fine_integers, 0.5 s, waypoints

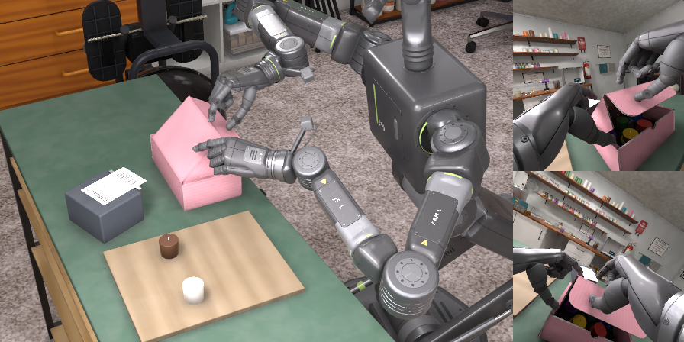R 490 -34 166, 55 31 -78, 78 13 61, 21, tips 14 22 124, 15 73 126, 6 43 74, -10 40 66, -21 39 59. L 515 29 113, 42 -67 -60, -78 6 -62, 57, tips 19 1 125, 15 -99 125, 6 -43 74, -10 -40 66, -22 -39 60. Base. Camera 777 1285 988, -22 -79 -58, -96 27 0
49011,-3427,16618,16888,21570,8968,2108,1373,2213,12364,1515,7308,12553,611,4335,7440,-968,4024,6568,-2145,3941,5907,51507,2867,11253,16142,-22470,13711,5697,1924,101,12522,1465,-9865,12534,633,-4326,7395,-1023,-4006,6590,-2167,-3927,5985,0,0,0

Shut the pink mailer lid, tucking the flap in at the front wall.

50114,-3330,12922,16310,21030,9639,2328,1566,1995,12460,1504,7277,12548,602,4326,7361,-1049,4006,6566,-2111,3955,5878,51799,2609,10276,16201,-22481,13680,6403,1095,857,12323,1471,-9859,12537,633,-4384,7334,-1030,-4007,6586,-2111,-3849,5936,3,-2,-6
